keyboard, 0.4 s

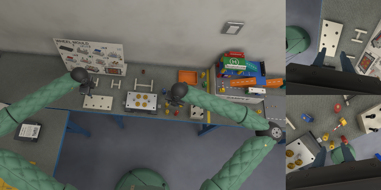R 185 1112 363, 0 100 1, 93 0 -36, 42. L -317 1076 429, 1 100 0, 10 0 99, 42. Base. Camera 1248, 0 94 35, 100 0 0

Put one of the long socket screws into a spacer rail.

R> d55 s18 q26
